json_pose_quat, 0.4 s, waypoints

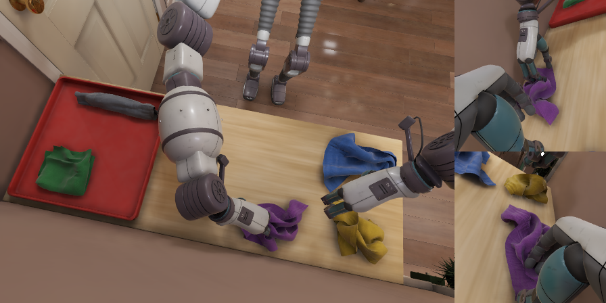R 938 -103 24, 0 1 -100, 29 96 0, 38, tips 21 29 153, 29 87 155, 6 87 155. L 859 116 133, -1 0 -100, -60 80 0, 44, tips 21 -26 153, 30 -90 155, 6 -90 154. Base. Camera 980 -177 765, -29 -1 -96, -14 99 3
{"right": {"position": [0.938, -0.103, 0.024], "rotation": [0.002, -0.147, -0.989, -0.003], "gripper": 0.038, "thumb": [0.021, 0.029, 0.153], "index": [0.029, 0.087, 0.155], "middle": [0.006, 0.087, 0.155]}, "left": {"position": [0.859, 0.116, 0.133], "rotation": [0.004, 0.319, -0.948, 0.000], "gripper": 0.044, "thumb": [0.021, -0.026, 0.153], "index": [0.030, -0.090, 0.155], "middle": [0.006, -0.090, 0.154]}, "base": [0.000, 0.000, 0.000]}

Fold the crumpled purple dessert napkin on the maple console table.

{"right": {"position": [0.938, -0.103, 0.019], "rotation": [0.002, -0.147, -0.989, -0.002], "thumb": [0.022, 0.029, 0.153], "middle": [0.006, 0.088, 0.154]}, "left": {"thumb": [0.021, -0.025, 0.153], "middle": [0.006, -0.090, 0.155]}}
